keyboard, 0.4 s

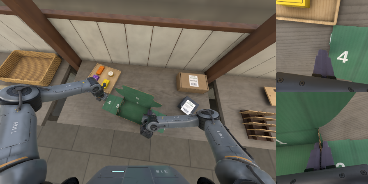R 99 783 126, 21 67 71, 96 1 -29, 7. L -314 806 248, -14 99 3, 89 14 -44, 0. Base. Head 0 69. Camera 840, 0 93 36, 100 0 0

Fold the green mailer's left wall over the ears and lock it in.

R> x6 L> d7 f23 s1
